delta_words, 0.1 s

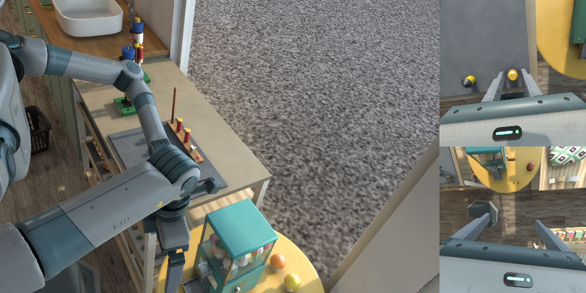R -7 686 396, 0 100 0, 33 0 -94, 128. L -64 1142 914, 0 100 0, 52 0 -86, 48. Base. Camera 1168, 11 67 74, 99 -16 0

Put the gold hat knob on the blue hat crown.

R right 0 tipaway 0 L tipaway 0 B500500500
